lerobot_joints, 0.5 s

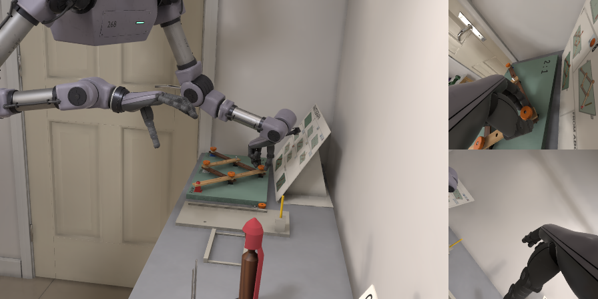R joints -35 30 140 -161 20 168, 350 -149 346, 70 8 -71, 60 48 64, 96, tips 15 -12 123, 26 105 124, 5 106 125, -16 106 122, -40 102 103. L joints 11 15 65 -3 -109 149, 332 470 64, 0 0 -100, 92 -40 0, 27, tips 15 -26 124, 22 -68 125, 5 -68 125, -11 -40 66, -27 -38 59. Torso joints 579. Base. Camera 1007 -1144 690, -44 84 -31, 88 48 6
{"right_j1.pos": -35.4, "right_j2.pos": 29.8, "right_j3.pos": 140.4, "right_j4.pos": -161.3, "right_j5.pos": 20.4, "right_j6.pos": 168.3, "right_grip.pos": 100, "right_thumb_x.pos": 15.0, "right_thumb_y.pos": -12.1, "right_thumb_z.pos": 123.1, "right_index_x.pos": 25.9, "right_index_y.pos": 105.5, "right_index_z.pos": 124.4, "right_middle_x.pos": 5.0, "right_middle_y.pos": 106.4, "right_middle_z.pos": 125.3, "right_ring_x.pos": -16.1, "right_ring_y.pos": 106.2, "right_ring_z.pos": 121.7, "right_little_x.pos": -39.7, "right_little_y.pos": 102.0, "right_little_z.pos": 103.2, "left_j1.pos": 11.1, "left_j2.pos": 15.2, "left_j3.pos": 64.5, "left_j4.pos": -3.2, "left_j5.pos": -108.6, "left_j6.pos": 149.2, "left_grip.pos": 29, "left_thumb_x.pos": 14.9, "left_thumb_y.pos": -25.7, "left_thumb_z.pos": 124.0, "left_index_x.pos": 22.4, "left_index_y.pos": -68.1, "left_index_z.pos": 125.3, "left_middle_x.pos": 5.0, "left_middle_y.pos": -68.2, "left_middle_z.pos": 125.1, "left_ring_x.pos": -11.3, "left_ring_y.pos": -39.8, "left_ring_z.pos": 65.5, "left_little_x.pos": -27.1, "left_little_y.pos": -37.7, "left_little_z.pos": 59.4, "t1.pos": 578.7, "forward.pos": 0.0, "left.pos": 0.0, "turn_left.pos": 0.0}

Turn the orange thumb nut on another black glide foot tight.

{"right_j1.pos": -35.4, "right_j2.pos": 29.9, "right_j3.pos": 140.4, "right_j4.pos": -161.4, "right_j5.pos": 20.4, "right_j6.pos": 168.5, "right_grip.pos": 100, "right_thumb_x.pos": 15.0, "right_thumb_y.pos": -12.0, "right_thumb_z.pos": 123.1, "right_index_x.pos": 25.9, "right_index_y.pos": 105.4, "right_index_z.pos": 124.4, "right_middle_x.pos": 5.0, "right_middle_y.pos": 106.3, "right_middle_z.pos": 125.3, "right_ring_x.pos": -16.1, "right_ring_y.pos": 106.2, "right_ring_z.pos": 121.8, "right_little_x.pos": -39.7, "right_little_y.pos": 102.0, "right_little_z.pos": 103.2, "left_j1.pos": 11.5, "left_j2.pos": 15.1, "left_j3.pos": 63.7, "left_j4.pos": -4.0, "left_j5.pos": -108.5, "left_j6.pos": 148.0, "left_grip.pos": 20, "left_thumb_x.pos": 14.9, "left_thumb_y.pos": -29.7, "left_thumb_z.pos": 124.0, "left_index_x.pos": 22.4, "left_index_y.pos": -63.1, "left_index_z.pos": 125.3, "left_middle_x.pos": 5.0, "left_middle_y.pos": -63.2, "left_middle_z.pos": 125.1, "left_ring_x.pos": -11.6, "left_ring_y.pos": -40.0, "left_ring_z.pos": 64.8, "left_little_x.pos": -27.1, "left_little_y.pos": -37.7, "left_little_z.pos": 59.5, "t1.pos": 578.7, "forward.pos": -0.1, "left.pos": -0.2, "turn_left.pos": 0.0}
